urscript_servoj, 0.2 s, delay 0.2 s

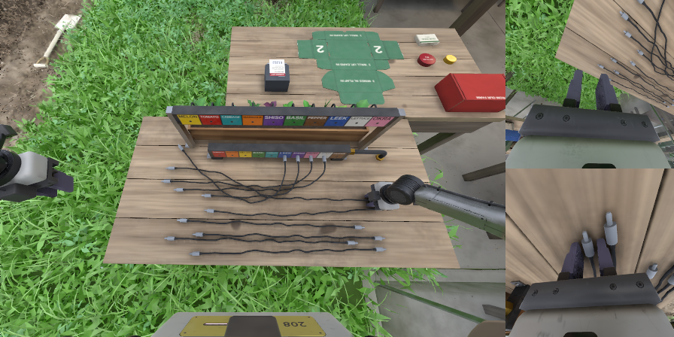R joints 74 74 -122 101 72 -45 128, 361 -480 12, 1 0 -100, -100 3 -1, 25. L joints 106 94 -99 128 94 -96 55, 330 450 333, 0 0 -100, 34 -94 0, 25. Torso joints 415. Base. Head 0 69. Camera 216 0 739, 36 0 -93, 0 -100 0
servoj([1.2858, 1.2880, -2.1215, 1.7623, 1.2549, -0.7854, 2.2299]) # right
rq_move(187) # right
servoj([1.8532, 1.6383, -1.7327, 2.2420, 1.6333, -1.6762, 0.9572]) # left
rq_move(187) # left
set_torso([0.415])
set_base([0.000, 0.000, 0.0000])
set_head([0.0007, 1.2005])

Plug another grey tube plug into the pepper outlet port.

rq_move(254) # right
set_base([0.000, 0.000, 0.0002])
set_head([-0.0007, 1.1995])
